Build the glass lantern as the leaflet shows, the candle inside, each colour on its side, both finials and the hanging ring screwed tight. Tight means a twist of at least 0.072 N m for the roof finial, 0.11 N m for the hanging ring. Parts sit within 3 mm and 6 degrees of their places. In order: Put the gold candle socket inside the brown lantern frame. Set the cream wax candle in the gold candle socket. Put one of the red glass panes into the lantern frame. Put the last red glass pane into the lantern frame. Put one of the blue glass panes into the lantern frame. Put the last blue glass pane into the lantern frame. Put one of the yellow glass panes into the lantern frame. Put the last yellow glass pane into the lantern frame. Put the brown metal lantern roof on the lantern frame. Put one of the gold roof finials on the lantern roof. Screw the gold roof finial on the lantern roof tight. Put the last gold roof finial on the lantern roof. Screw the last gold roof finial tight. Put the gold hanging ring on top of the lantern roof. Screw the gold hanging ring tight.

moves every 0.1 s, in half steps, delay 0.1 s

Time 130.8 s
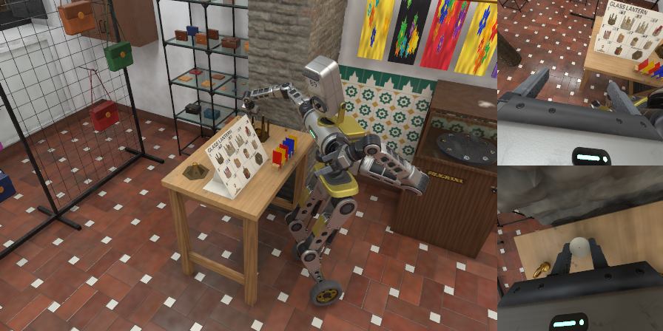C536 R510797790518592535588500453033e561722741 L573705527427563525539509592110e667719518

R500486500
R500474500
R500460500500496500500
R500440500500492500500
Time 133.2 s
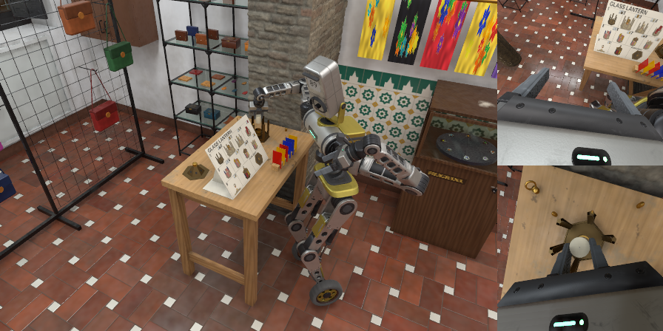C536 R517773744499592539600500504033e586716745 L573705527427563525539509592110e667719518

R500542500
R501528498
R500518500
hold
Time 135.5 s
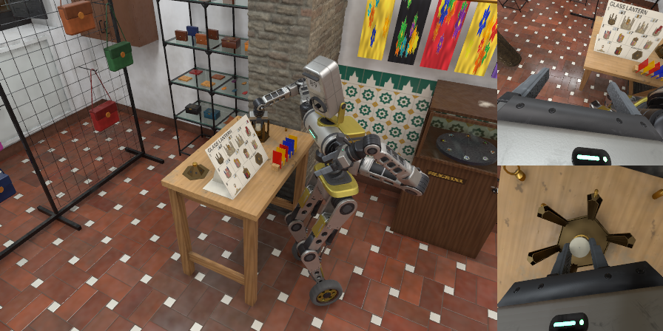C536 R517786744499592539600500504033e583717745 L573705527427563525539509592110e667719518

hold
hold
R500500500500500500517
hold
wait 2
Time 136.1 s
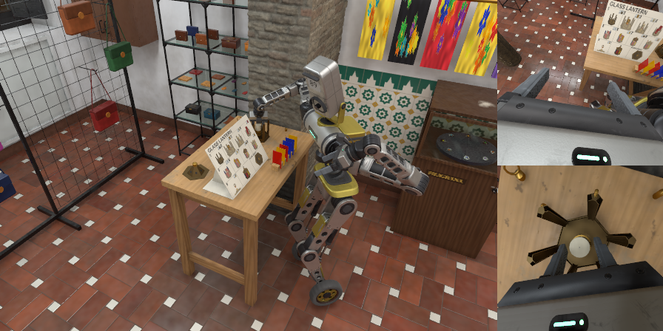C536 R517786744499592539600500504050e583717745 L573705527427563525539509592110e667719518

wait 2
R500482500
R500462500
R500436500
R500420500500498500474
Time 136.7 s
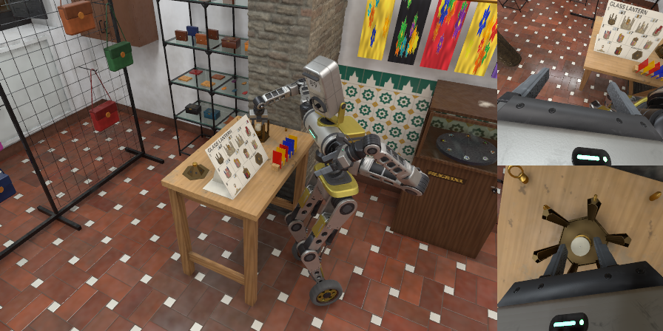C536 R517782744499592539600500504050e584717745 L573705527427563525539509592110e667719518

R500426500498494499500
R499444497498490499500e509508501
R500462488498486499500
R501474475497482498500
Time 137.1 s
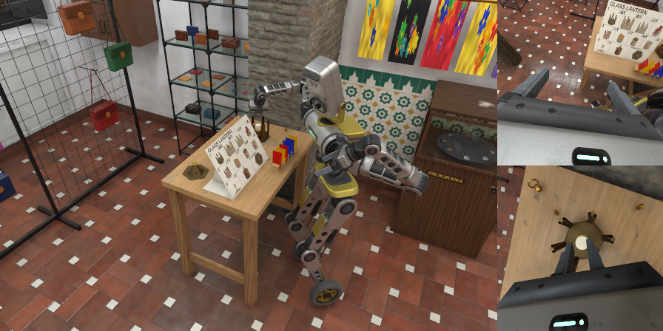C536 R517765743496592538600500509024e587717745 L573705527427563525539509592110e667719518

R505486455496478495500
R507492437494472494500
R507496421494468494500
R507498412495466493500
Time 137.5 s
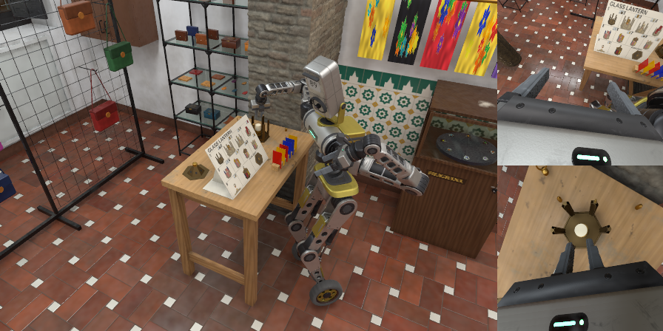C536 R518762732492594534596498528024e586717745 L573705527427563525539509592110e667719518

R509502408493466492500
R509502408493464492500
R509502408493464492500
R510500407493464492500
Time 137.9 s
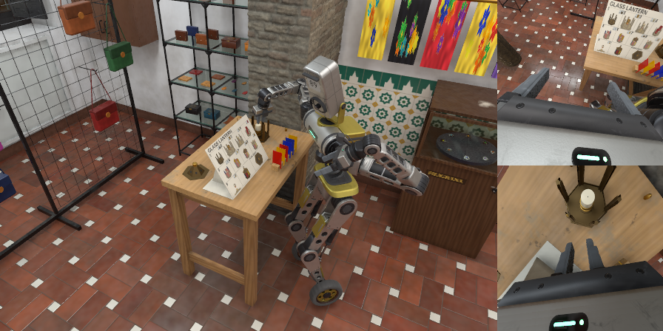C536 R520762711490596528584494553024e577717744 L573705527427563525539509592110e667719518

R510500407493464492500
R509500408493466492500
R509500408492466491500
R507500407492464491500
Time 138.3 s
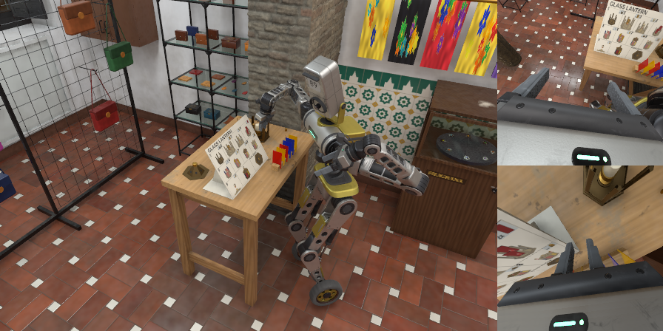C536 R522762693489597521569492572024e565718743 L573705527427563525539509592110e667719518

R507500407493464492500
R509500408493466492500
R512500408492466493500
R515500407492464493500
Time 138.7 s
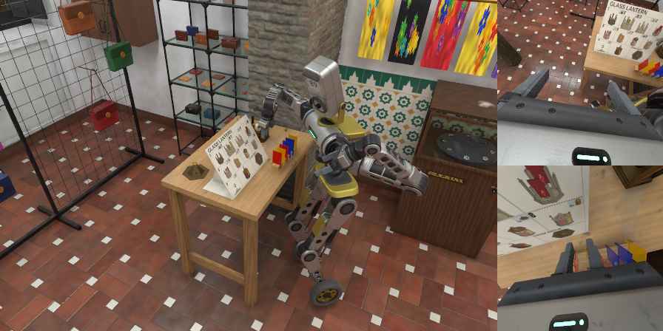C536 R525762670491599513543492590024e540721731 L573705527427563525539509592110e667719518

R514500409492464493500
R511500409492464493500e428478433
R512500408493464492500e434474427
R512500408493466492500e438492420
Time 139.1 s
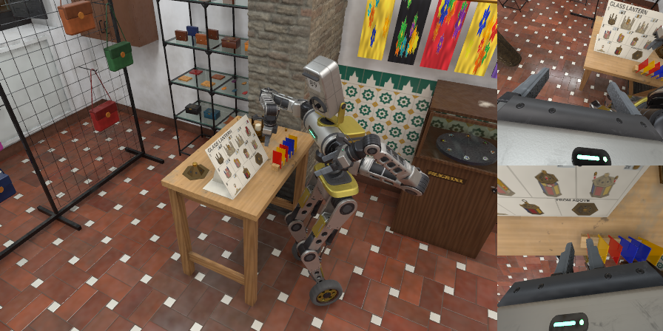C536 R528762650494600506517495598024e523719715 L573705527427563525539509592110e667718518

R512502412493466492500
R509500420494468494500
R509500441494478494500
R505500464495486497500
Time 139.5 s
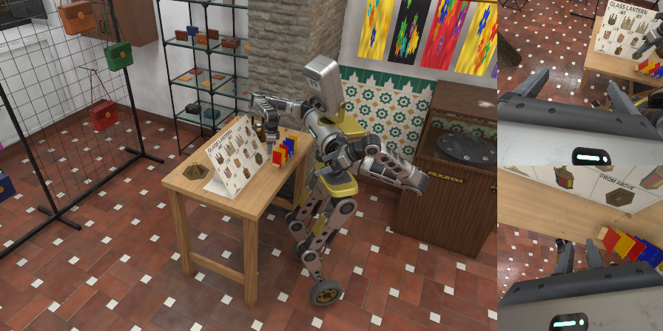C536 R530762633498600502494498600024e515720701 L573705526427563525539509592110e667719518

R503500483
R500500496500498500500
hold
hold
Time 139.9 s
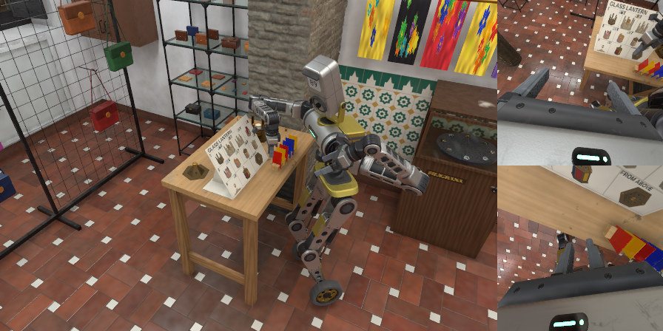C536 R531762628500600500487500599024e513720696 L573705527427563525539509592110e667719518

hold
B500500494
B500500482
B500500469
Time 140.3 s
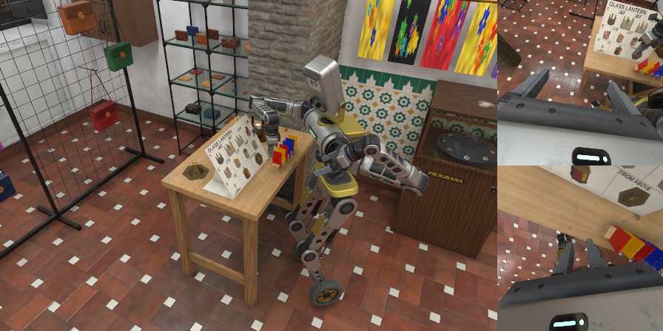C536 R531762630500600500490500599024e515720699 L571705527427563527541509591110e665719516

B500500458
L499500502 B500500448
B500500440
R502500501 L497500501 B500500433
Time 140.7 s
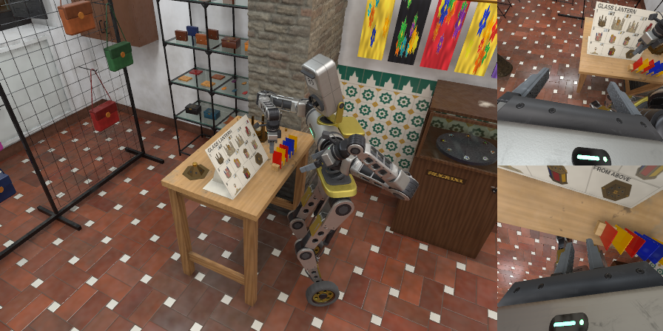C536 R533762640500600500503500600024e524720708 L559705533431563536553509585110e654718511

B500500429
B500500426
B500500425
B500500427
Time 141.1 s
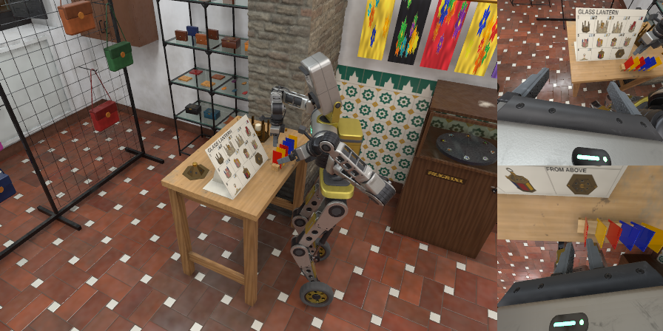C536 R541762657500600500528500596024e552720727 L539705548443563552572508569110e622718502

B500500431
B500500437
B500500445
B500500455
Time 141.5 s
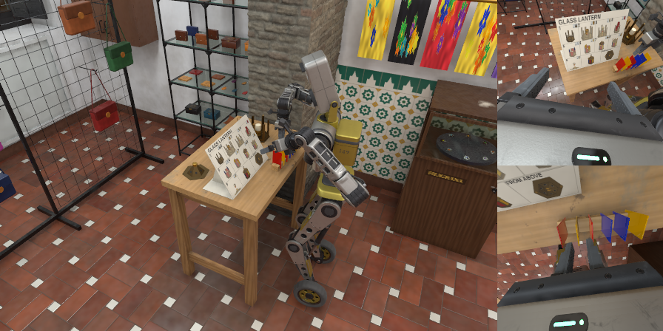C536 R549762668500600500544500590024e569720735 L528705561453563562583508555110e604718501

L501500498 B500500466
B500500478
L501500498 B500500490
R498500499 L501500498
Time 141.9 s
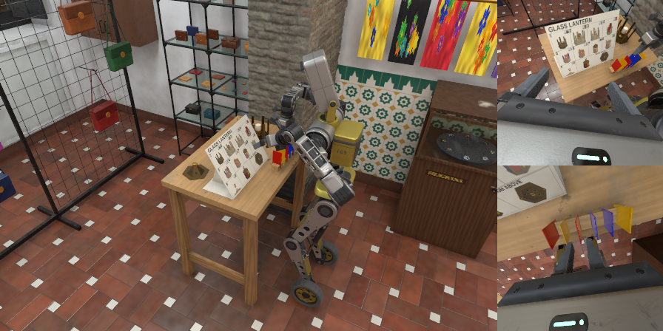C536 R554762674500600500552500585024e583720738 L523705568459563566588509547110e591718502

hold
hold
hold
R500502500
R502504501
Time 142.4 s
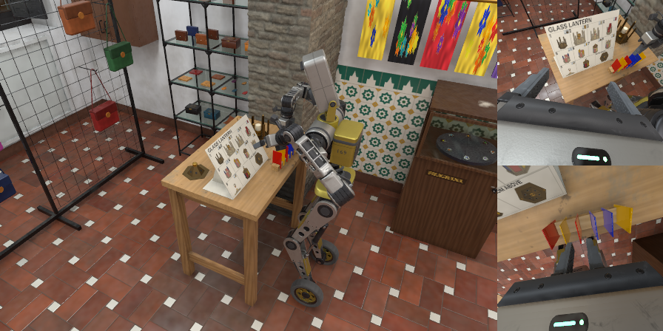C536 R554762673500600500552500585024e582720738 L523705568459563566588509547110e591719502

R501510503500502500500
R501514503
R501516503
R502520501
